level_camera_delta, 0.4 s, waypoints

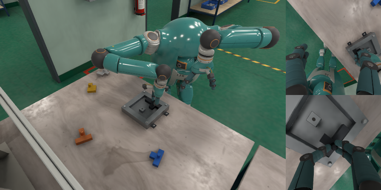R 64 707 705, -11 97 20, 2 -20 98, 9, tips 0 -14 145, 12 11 147, -12 12 147. L 247 543 630, 0 100 0, -99 0 -15, 126, tips 0 75 145, 12 -74 147, -12 -74 147. Base. Camera 763, 0 68 73, 100 1 0

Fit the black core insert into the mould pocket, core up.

R476474486498498499524t500488500i500513500m500512500 L500500500 B500500500
